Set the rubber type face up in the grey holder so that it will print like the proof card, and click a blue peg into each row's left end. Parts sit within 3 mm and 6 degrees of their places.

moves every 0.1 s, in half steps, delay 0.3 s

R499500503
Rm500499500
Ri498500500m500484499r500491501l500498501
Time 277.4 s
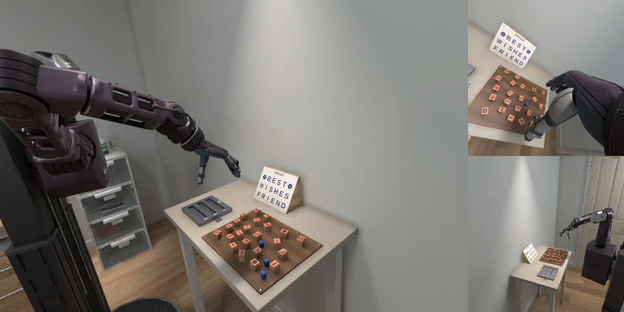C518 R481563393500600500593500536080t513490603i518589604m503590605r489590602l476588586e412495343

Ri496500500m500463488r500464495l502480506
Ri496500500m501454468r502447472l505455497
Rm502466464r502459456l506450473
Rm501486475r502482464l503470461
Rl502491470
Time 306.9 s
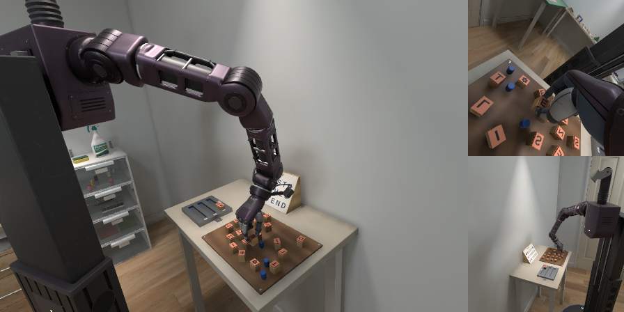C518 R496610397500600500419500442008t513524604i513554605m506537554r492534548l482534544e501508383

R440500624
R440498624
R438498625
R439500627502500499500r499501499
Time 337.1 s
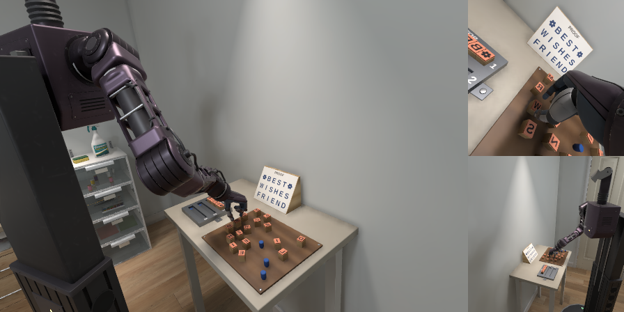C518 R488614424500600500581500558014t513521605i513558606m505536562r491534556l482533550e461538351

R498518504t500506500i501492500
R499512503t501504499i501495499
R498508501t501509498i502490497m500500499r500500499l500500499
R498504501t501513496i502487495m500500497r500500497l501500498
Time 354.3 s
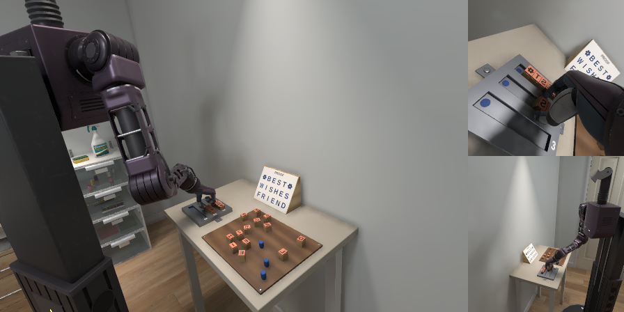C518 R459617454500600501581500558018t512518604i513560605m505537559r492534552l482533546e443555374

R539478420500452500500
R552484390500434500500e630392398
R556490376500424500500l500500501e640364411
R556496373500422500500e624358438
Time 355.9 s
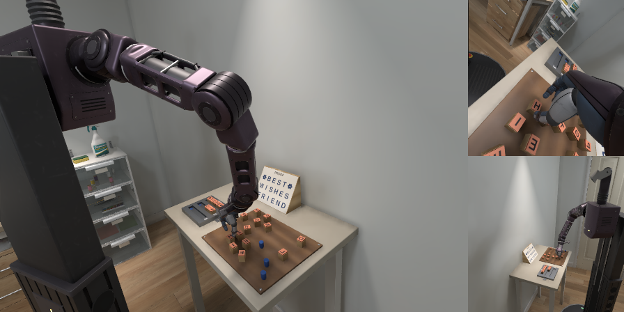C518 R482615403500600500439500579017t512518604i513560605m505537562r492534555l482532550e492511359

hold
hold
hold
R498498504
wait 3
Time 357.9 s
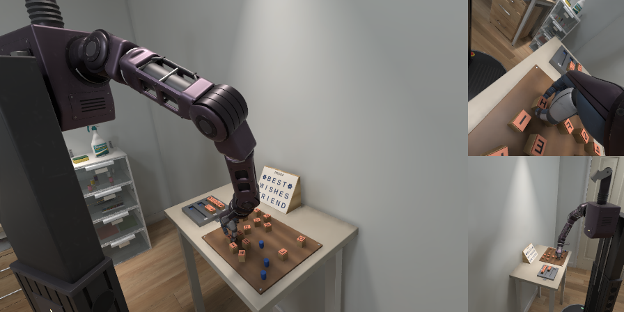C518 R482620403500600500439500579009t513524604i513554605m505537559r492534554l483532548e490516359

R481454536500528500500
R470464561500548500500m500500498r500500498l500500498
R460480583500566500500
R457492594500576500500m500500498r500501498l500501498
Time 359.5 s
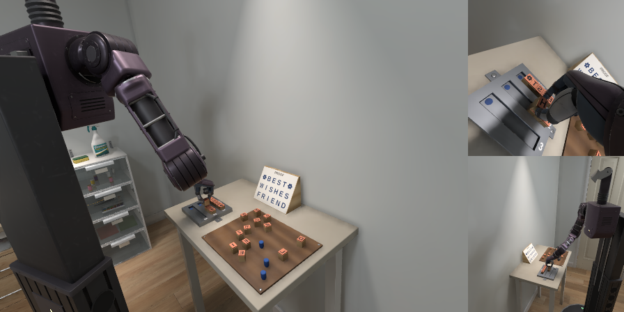C518 R457612457499600500578501563009t513524604i513554605m505538553r492536547l482535543e459552380

hold
hold
R497514499
R499526498502500499500e501500502
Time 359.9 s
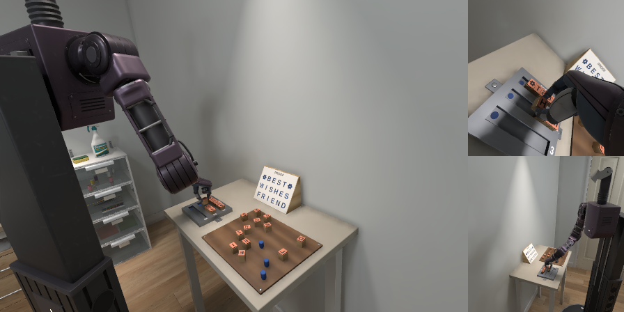C518 R456612458500600500581500558009t513524604i513554605m505538553r492536547l482535543e457553381

R499530498
R502524499
R499516498
R501510497
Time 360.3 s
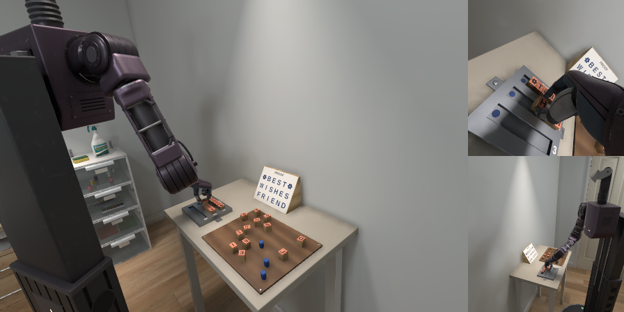C518 R456616458500600501581500558009t513524604i513554605m505538553r492536547l482535543e457553382

R501504497
hold
hold
hold
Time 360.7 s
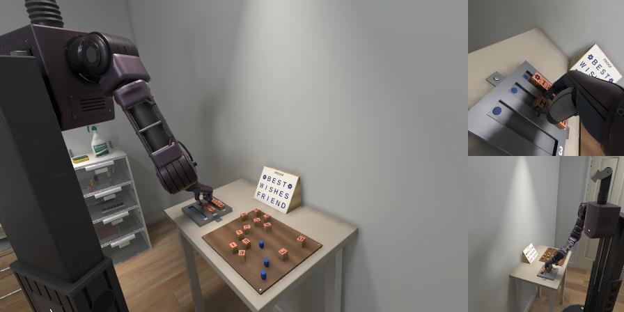C518 R456619458500600501581499558009t513524604i513554605m505538553r492536547l482535543e457553382

hold
hold
R500500500
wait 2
Rt500509498i501491498
Rt500503499i500497499
Rt500499500i500501500
Rt500497500i500503500
Rt500496500i500504500
hold
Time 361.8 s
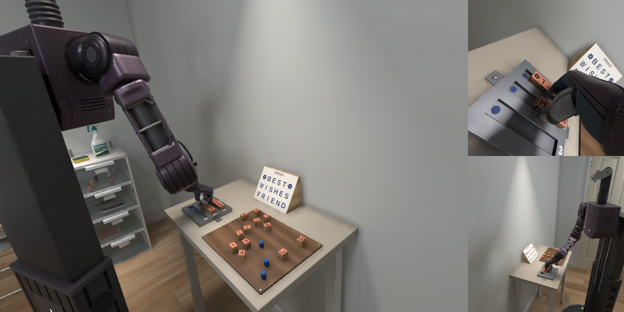C518 R457619457500600501581499558011t513523604i513555605m505538553r492536547l482535543e457553381

Rt500499500i500503500m500499503r500499502l500499502
Rt500499500m500499506r500498503l500499503
R498498501m500498506r500498505l501498505
R498486501m500500505r500500503l500499503
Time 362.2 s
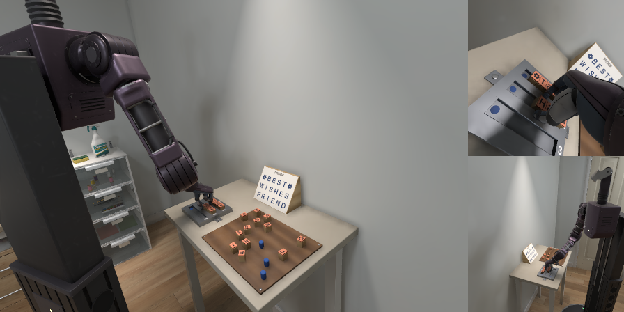C518 R457619457500600501581499558016t513519604i513559605m505538554r492536548l482535543e457553381

R500474496498498501500m500499503r500500502l500500502
R509468479501490502500m500500502r500500502l500500501
R521472456505478504500m500500502l500500501
R539478420509462508500r500500502l500500501
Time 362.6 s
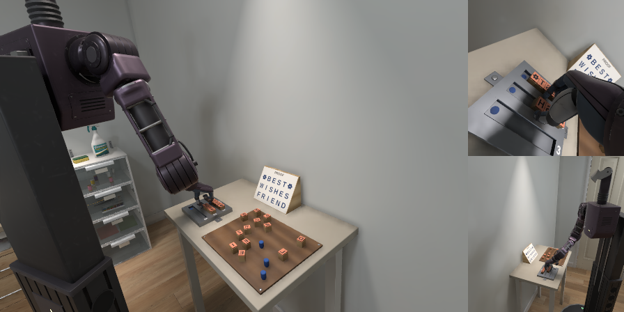C518 R457616456500600500580500559016t513519604i513560606m505536561r492534552l482533548e458552380

R554484393511450512500r500500502l501500501
R559490378511442515500e608368411
R558496379510442517500e585370435
R559498381508442518500l500500501
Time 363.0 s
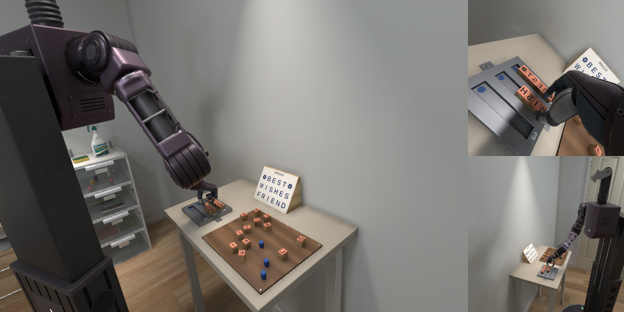C518 R464612442494600505564500577016t513519604i513560606m505536562r492534555l482533549e473538364

R557500382506442519500
R554502381503454514500
R555506374501468511500
R553510375
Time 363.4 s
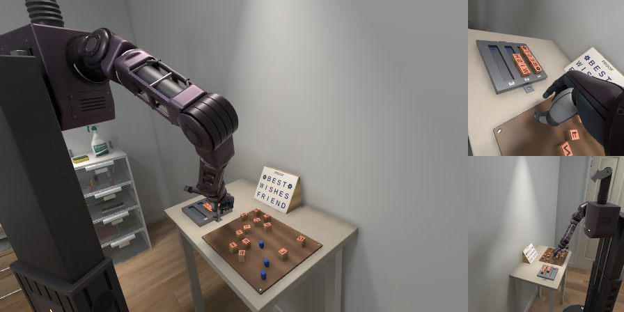C518 R476611417480598506528500596017t513519604i513560606m505536562r492534555l482533550e484516352

R552514382
R542514412500500500500
R529512442
R513508474
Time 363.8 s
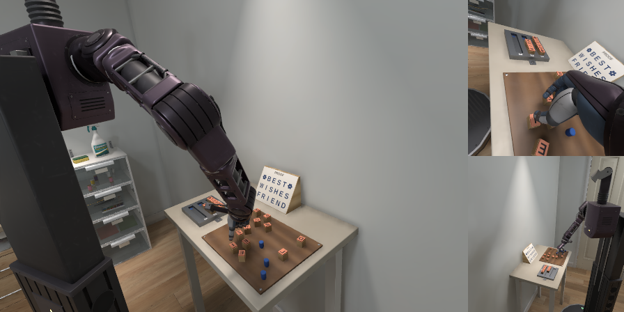C518 R487613391475597504514500599017t513519604i513560606m505536562r492534555l482533550e475515340

hold
hold
hold
hold
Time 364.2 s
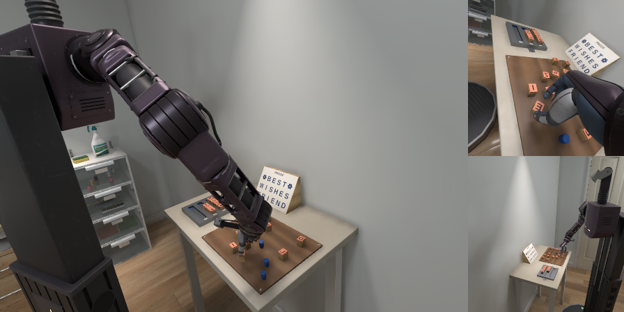C518 R491615383474597504514500599017t513519604i513560606m505536562r492534555l482533550e472517340

hold
R500498504
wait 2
R499500503
hold
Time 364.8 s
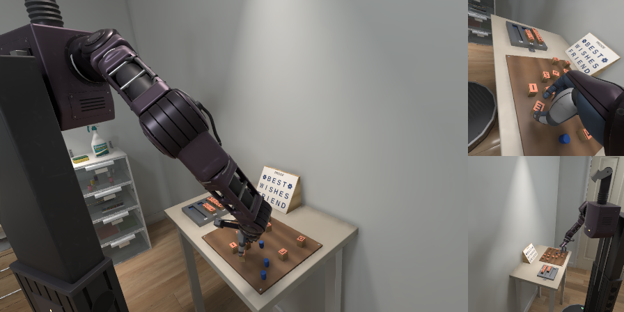C518 R491615383475597504514500599017t513519604i513560606m505536562r492534555l482533550e473517340

hold
R499510503
R499518503t500504500i500494500
R498520504
R498518504i500494500
R498512501t500503501i501494500
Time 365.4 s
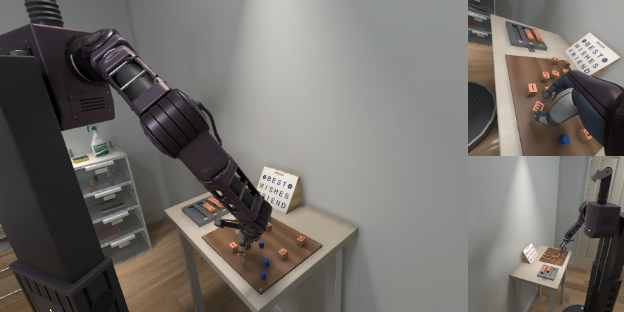C518 R491616383475597504514500599016t513519604i513560606m505536562r492534555l482533550e472519341

R499506503t500501500i500497499
R498504501t501506499i501494498m500500499r500500499l500500499
Rt501511497i501490497m500500497r500500497l500500498
Rt501512496i502489496
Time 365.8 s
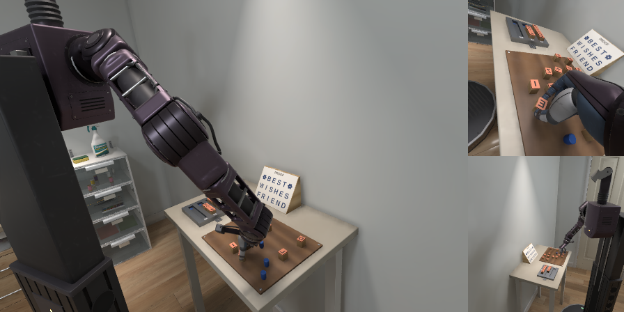C518 R491619383475597504514500599011t513521605i513553606m505536562r492534555l482533550e471521342

R499498503t501513496i502488496m500500497r500500498l501500498
R499490503m500500497r500500498l501501498
R499478503r500500498
R499468503m500500497r500500498l500500498
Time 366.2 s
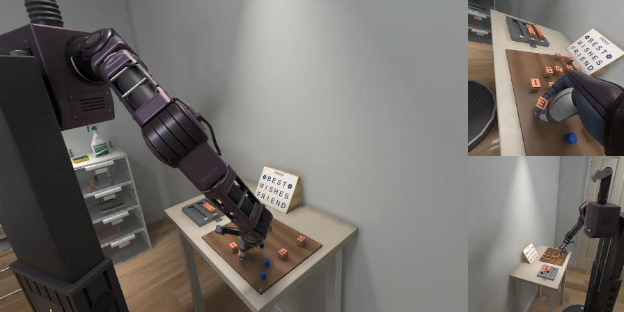C518 R491620383475597504514500599009t513523604i513552605m506536560r492534553l482533548e471522342

R497462506
R486466524500506500500m500500497r500500498l500500498
R475476549500514500500
R459484586500526500500
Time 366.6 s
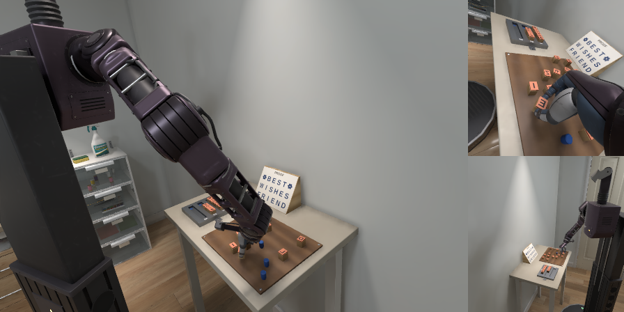C518 R491614384475597504514500599009t513523604i513552605m506537556r492534550l482534545e473516340

R444488615500534500500m500501499r500501498l500501499
R435492632500538500500
R436496634500538500500
R437498631500538500500
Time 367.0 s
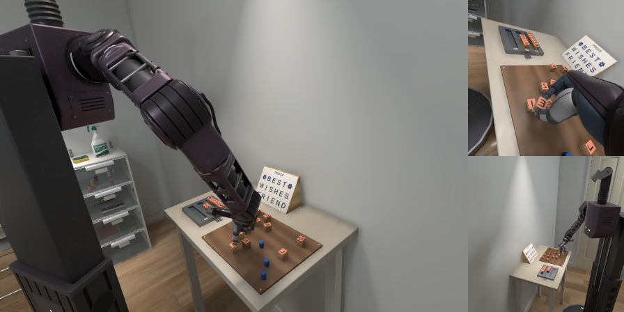C518 R484610399476597508530500595009t513523604i513552605m506537554r492534548l482534544e476513340

R436500626500538500500i501489497r499501499l500500499
R435500627500538500500
R435502627500538500500e446604568
R436506629500538500500e427608581
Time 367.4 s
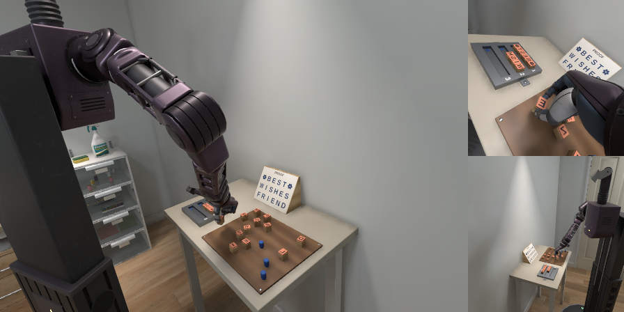C518 R472610423478597513552500585009t513523604i513552605m506537553r492535547l482535543e478524351

R439510623499536498500e414600588
R453512599499530498500e423574579
R468512565500520500500
R484508532
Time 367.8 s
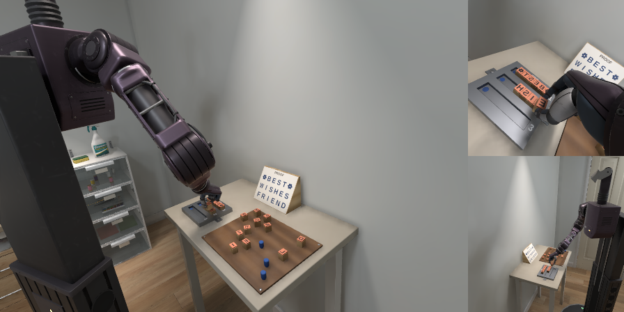C518 R458611453483597519575500566009t513523604i513553606m506537553r491536547l482535542e464546367

R494502510
hold
hold
hold
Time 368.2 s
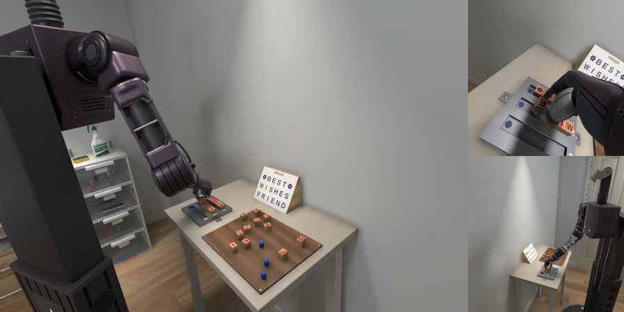C518 R453613462484597521581501559009t513523604i513553606m506537553r491536547l482535542e457552375

hold
R499500498
hold
hold
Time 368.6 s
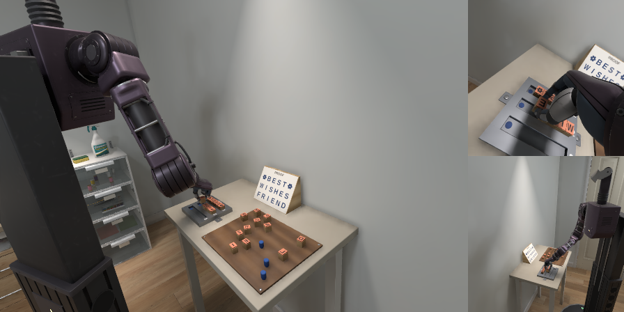C518 R453613462484597521581500559009t513523604i513553606m506537553r491536547l482535542e457552375

hold
R497514499499502498500
R499526498499504498500
R499528498
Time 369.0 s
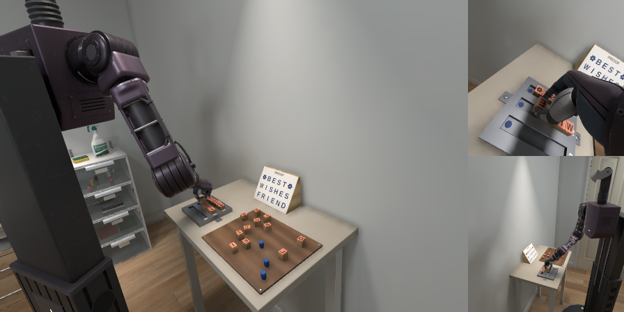C518 R454613461484597521581500559009t513523604i513553606m506537553r491536547l482535542e457551375

R500524500
R499518498
R501512497t500512497i502487496
hold
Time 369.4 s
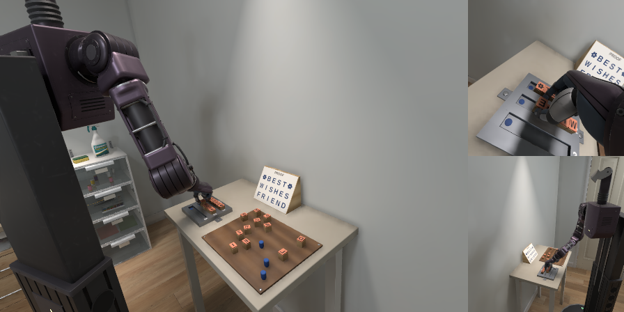C518 R454617461485597521582500558009t513523604i513553606m506537553r491536547l482535542e454553376

hold
hold
hold
R496490500
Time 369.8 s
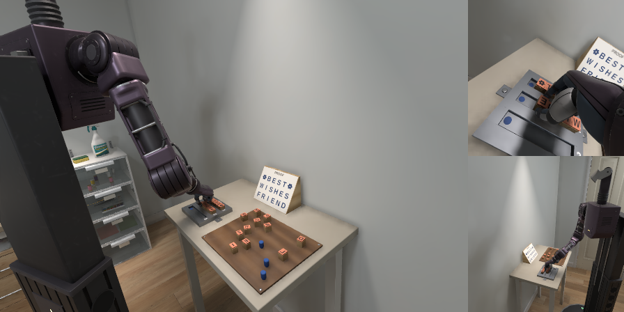C518 R454619461485597521582500558009t513524604i513554606m506537553r491536547l482535542e454553376

R494480501
R495472503
R499470503
R499480503
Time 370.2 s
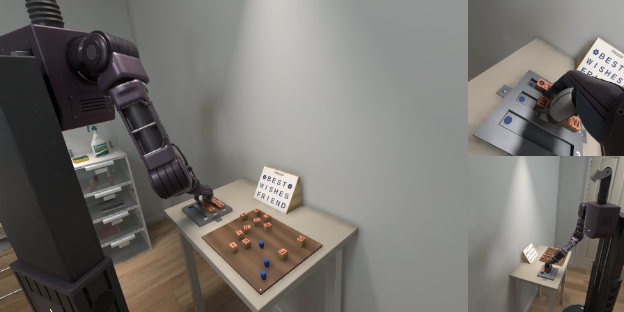C518 R454617461485597521582500558009t513524604i513553606m506537553r491536547l482535542e454553375

R499492503
hold
hold
hold
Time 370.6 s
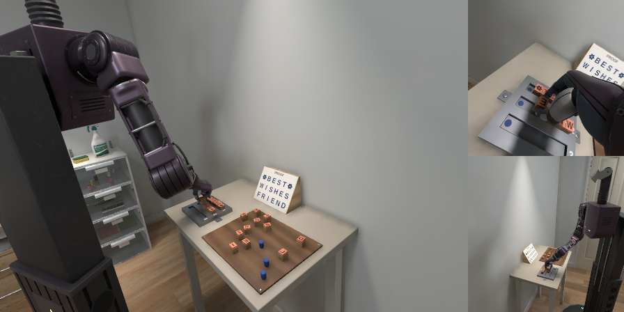C518 R454613461485597521582500558009t513524604i513553606m506537553r491536547l482535542e455552374

R500514500512498514500
R500528500526498525500
R501532497521498520500
R501526497e502500499
R501516497e502500503
R501512497e501500502
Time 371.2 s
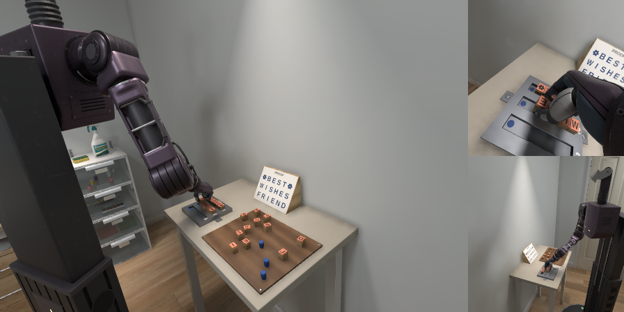C518 R453617461475592531581502559009t513524604i513553606m506537553r491536547l482535542e455551372

hold
hold
R498496501
R497486502
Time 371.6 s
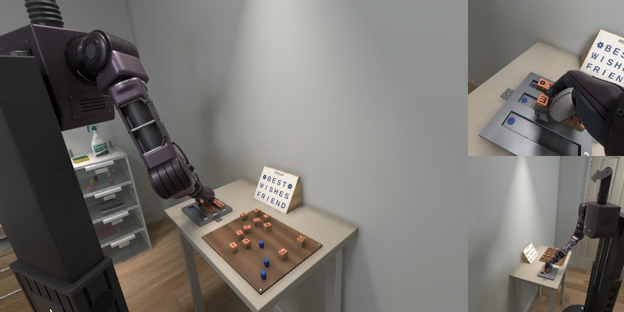C518 R454619461474591532581502559009t513524604i513553606m506537553r491536547l482535542e456551372

R496476505
R498470504
R498480501
R498492501
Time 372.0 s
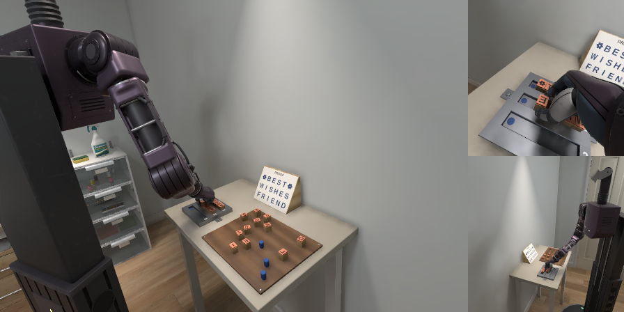C518 R454617461474591532581503559009t513524604i513553606m506537553r491536547l482535542e457551371

hold
hold
hold
R500516500505504493500
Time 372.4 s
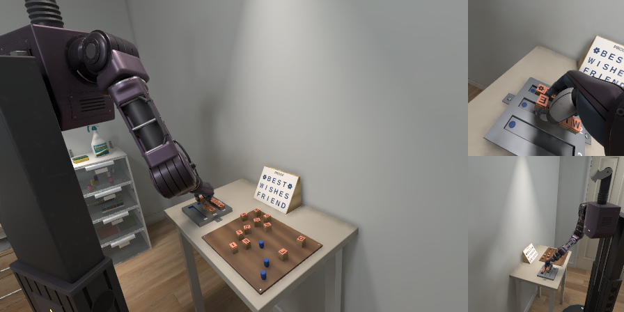C518 R453614461474591532581503559009t512524604i513553606m506537553r491536547l482535542e457550371

R502530499509508488500
R498528497506508490500
R499516498
R501510497
R503506498
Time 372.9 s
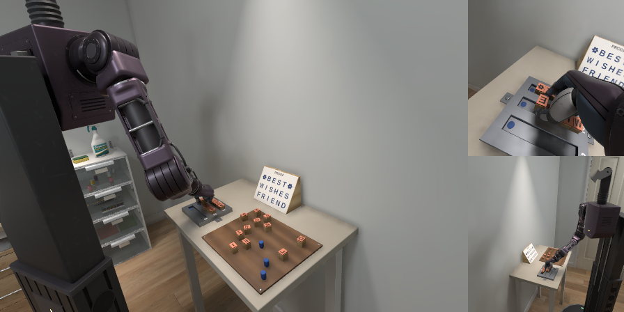C518 R454618461479591536583496556009t512524604i513553606m506537553r491536547l482535542e451552371

R502506499500500500500
hold
R500504500
hold
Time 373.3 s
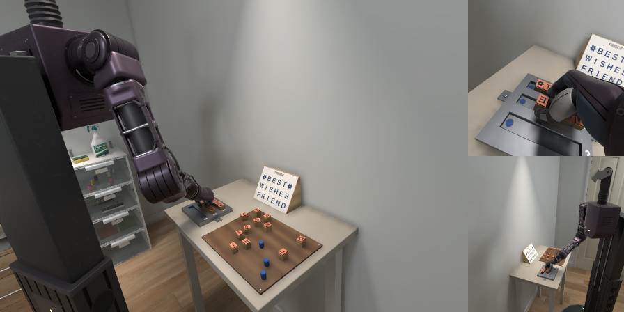C518 R454619460481591537583495555009t514523604i513553606m506537553r491536547l482535542e450552371

hold
R498502501
R498496504
R498484504
R498474504
R497480502
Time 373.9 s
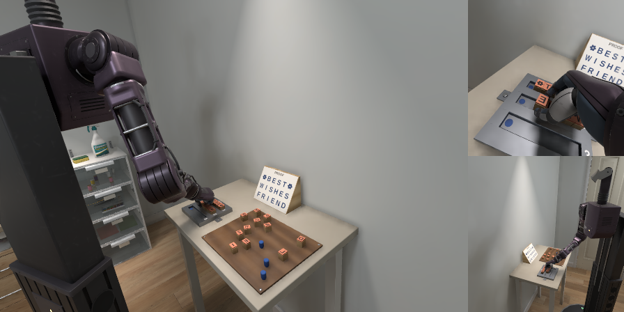C518 R454619460481591537583495555009t514523604i513553606m506537553r491536547l482535542e450553370

hold
R498500501
hold
R497500499501500497500e502498499
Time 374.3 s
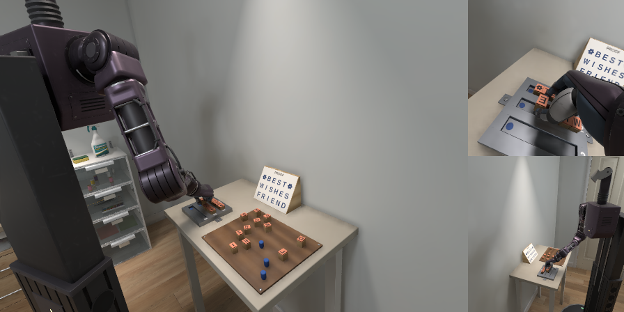C518 R454616461481591537583495555009t513524604i513553606m506537553r491536547l482535542e451552369

R488502495507500492500e481502490
R476506491512498484500e456506484
R472510488e454508485
R476512491e469504490
R487512494e485502497
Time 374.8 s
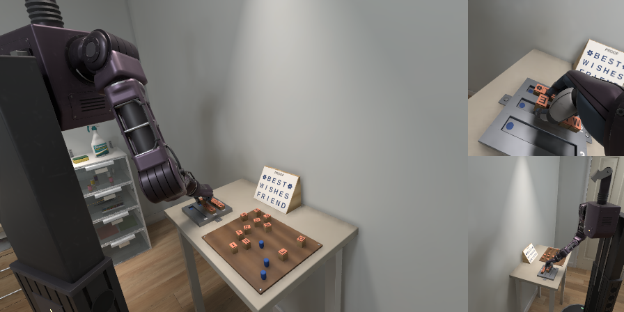C518 R453616460484591539583491555009t513524604i513553606m506537553r491536547l482535542e447552368

R496510500e494502501
Re498502501
R499502503t501509498i502490497
Rt500503499i500497499
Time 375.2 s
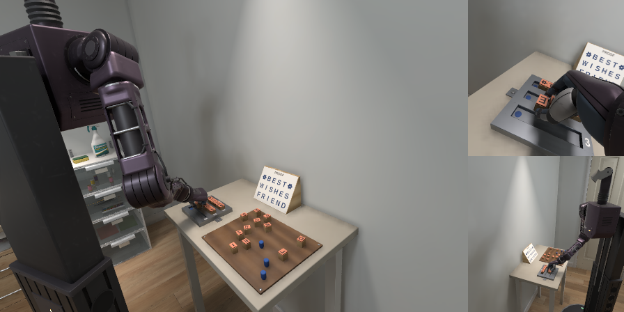C518 R449618458487590541582486556009t513524604i513553606m506537553r491536547l482535542e443553367

R498502501t500499500i500501500
Rt500497500i500503500
Rt500495500i500505500
Rt500495500i500506500m500499504r500500503l500499503
